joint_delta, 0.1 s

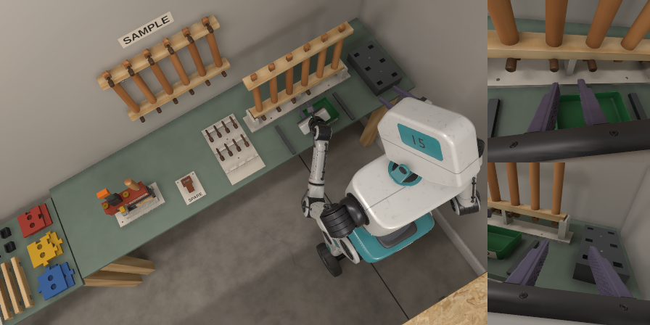R joints -34 2 24 137 55 -39 -41, 421 -297 135, 95 17 -26, 17 -98 0, 70. L joints 18 1 -34 103 -8 -70 43, 580 23 82, 76 -18 -62, -1 -96 27, 32. Torso joints 387. Base. Camera -54 480 1631, 33 -6 -94, -48 -87 -12

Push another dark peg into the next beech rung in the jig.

R500500500500499500500500 L479566537551548494461500
